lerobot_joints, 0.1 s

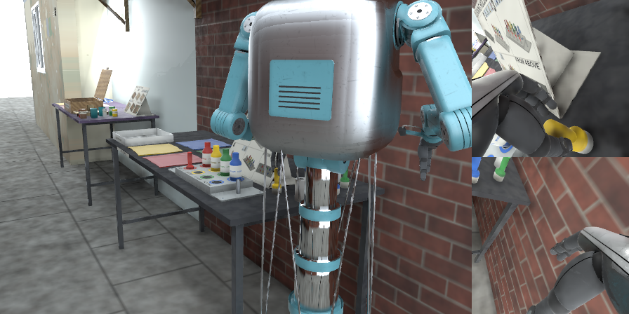R joints -35 28 -7 136 8 -58 16, 250 -241 180, 0 0 -100, 98 18 0, 96, tips 15 -12 123, 21 106 124, 4 106 125. L joints -21 11 -6 111 -23 -65 58, 305 311 95, 0 0 -100, -76 -65 0, 47, tips 15 -16 125, 21 -78 126, 4 -78 125. Torso joints 515. Base. Camera -1187 -489 532, 81 54 -22, 56 -83 0
{"right_j1.pos": -35.3, "right_j2.pos": 27.9, "right_j3.pos": -6.6, "right_j4.pos": 135.8, "right_j5.pos": 7.9, "right_j6.pos": -58.2, "right_j7.pos": 16.4, "right_grip.pos": 100, "right_thumb_x.pos": 15.0, "right_thumb_y.pos": -12.0, "right_thumb_z.pos": 123.1, "right_index_x.pos": 21.2, "right_index_y.pos": 105.6, "right_index_z.pos": 124.3, "right_middle_x.pos": 4.0, "right_middle_y.pos": 106.3, "right_middle_z.pos": 125.3, "left_j1.pos": -21.0, "left_j2.pos": 11.2, "left_j3.pos": -6.1, "left_j4.pos": 110.8, "left_j5.pos": -22.8, "left_j6.pos": -65.0, "left_j7.pos": 58.0, "left_grip.pos": 49, "left_thumb_x.pos": 14.7, "left_thumb_y.pos": -15.9, "left_thumb_z.pos": 124.6, "left_index_x.pos": 21.4, "left_index_y.pos": -78.1, "left_index_z.pos": 125.8, "left_middle_x.pos": 3.9, "left_middle_y.pos": -77.9, "left_middle_z.pos": 125.4, "t1.pos": 515.1, "forward.pos": 0.0, "left.pos": 0.0, "turn_left.pos": 0.0}

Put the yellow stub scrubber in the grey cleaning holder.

{"right_j1.pos": -35.3, "right_j2.pos": 27.9, "right_j3.pos": -6.6, "right_j4.pos": 135.8, "right_j5.pos": 7.8, "right_j6.pos": -58.3, "right_j7.pos": 16.4, "right_grip.pos": 100, "right_thumb_x.pos": 15.0, "right_thumb_y.pos": -12.0, "right_thumb_z.pos": 123.1, "right_index_x.pos": 21.2, "right_index_y.pos": 105.6, "right_index_z.pos": 124.3, "right_middle_x.pos": 4.0, "right_middle_y.pos": 106.3, "right_middle_z.pos": 125.3, "left_j1.pos": -21.6, "left_j2.pos": 12.7, "left_j3.pos": -7.3, "left_j4.pos": 111.1, "left_j5.pos": -22.7, "left_j6.pos": -65.3, "left_j7.pos": 59.9, "left_grip.pos": 49, "left_thumb_x.pos": 14.9, "left_thumb_y.pos": -15.7, "left_thumb_z.pos": 124.6, "left_index_x.pos": 21.4, "left_index_y.pos": -78.1, "left_index_z.pos": 125.7, "left_middle_x.pos": 3.9, "left_middle_y.pos": -78.1, "left_middle_z.pos": 125.3, "t1.pos": 515.1, "forward.pos": 0.0, "left.pos": 0.0, "turn_left.pos": 0.0}
